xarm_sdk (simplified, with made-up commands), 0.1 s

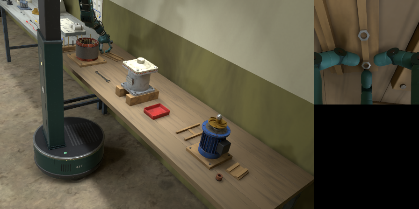R 356 322 13, 0 0 -100, -99 16 0, 26, tips 0 -21 137, 18 11 136, -18 11 137. Base. Camera -478 -1921 986, 46 73 -51, 88 -46 13
arm.set_servo_cartesian([355.6, 322.1, 13.5, 179.9, -0.1, -99.0])
arm.set_gripper_position(149)
arm.move_thumb(0.0, -21.3, 136.6)
arm.move_index(18.3, 10.6, 136.3)
arm.move_middle(-18.4, 10.6, 136.8)
base.move(0.0, 0.0, 0.0)

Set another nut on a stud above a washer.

arm.set_servo_cartesian([355.4, 322.2, 13.6, 179.9, 0.0, -98.8])
arm.set_gripper_position(143)
arm.move_thumb(0.0, -19.8, 136.6)
arm.move_index(17.2, 10.2, 136.3)
arm.move_middle(-16.8, 9.8, 136.7)
